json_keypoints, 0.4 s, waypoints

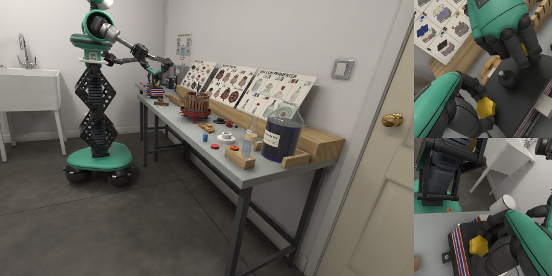R 465 -72 909, 1 -1 -100, -74 68 -1, 30, tips 15 23 124, 24 68 125, 6 68 125, -10 41 63, -21 39 57. L 466 63 906, 0 1 -100, -91 40 1, 30, tips 15 -24 124, 24 -68 125, 6 -68 125, -10 -40 61, -21 -40 55. Base. Camera -156 -1998 1184, 50 79 -35, 86 -50 10
{"right": {"points": [464.1, -71.0, 1029.4, 483.8, -89.1, 909.8, 447.0, -55.3, 909.1], "thumb": [14.9, 23.2, 123.9], "index": [23.9, 68.4, 125.0], "middle": [6.2, 68.0, 125.3], "ring": [-9.6, 40.5, 63.3], "little": [-20.8, 39.0, 57.0]}, "left": {"points": [466.7, 61.0, 1025.7, 443.5, 72.7, 906.0, 489.0, 52.6, 905.5], "thumb": [15.2, -23.5, 124.1], "index": [23.7, -68.5, 125.5], "middle": [5.9, -68.1, 125.3], "ring": [-10.0, -40.1, 61.2], "little": [-20.7, -39.8, 54.7]}, "base": [0.0, 0.0, 0.000]}

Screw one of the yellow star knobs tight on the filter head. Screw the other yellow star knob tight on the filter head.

{"right": {"points": [463.7, -71.4, 1029.9, 463.7, -89.9, 910.0, 466.6, -54.6, 909.8], "thumb": [16.7, 41.8, 119.1], "index": [22.1, 59.3, 122.4], "middle": [6.0, 57.5, 121.5], "ring": [-9.6, 40.5, 59.3], "little": [-20.7, 39.2, 53.7]}, "left": {"points": [465.1, 62.6, 1027.6, 461.1, 79.7, 907.6, 469.8, 45.6, 907.6], "thumb": [16.7, -43.4, 118.3], "index": [22.2, -55.4, 122.5], "middle": [5.9, -58.6, 121.6], "ring": [-9.9, -40.6, 57.9], "little": [-20.8, -39.8, 52.6]}, "base": [-0.1, 0.0, 0.000]}
